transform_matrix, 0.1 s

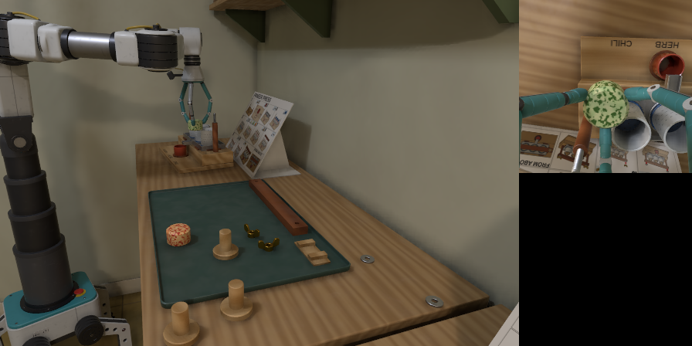R 553 -201 182, 0 0 -100, 65 76 0, 49, tips 0 -30 199, 27 16 199, -27 16 199. Base. Camera -89 -1382 426, 60 74 -32, 78 -63 1
matrix: -0.756 0.654 -0.002 0.553 0.654 0.756 -0.004 -0.201 -0.001 -0.005 -1.000 0.182; gripper: 0.049; thumb: 0.000 -0.030 0.199; index: 0.027 0.016 0.199; middle: -0.027 0.016 0.199
base: 0.000 0.000 0.000

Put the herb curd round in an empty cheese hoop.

matrix: -0.745 0.667 0.006 0.598 0.667 0.745 -0.004 -0.147 -0.007 0.001 -1.000 0.190; gripper: 0.035; thumb: 0.000 -0.020 0.197; index: 0.013 0.009 0.196; middle: -0.013 0.008 0.196
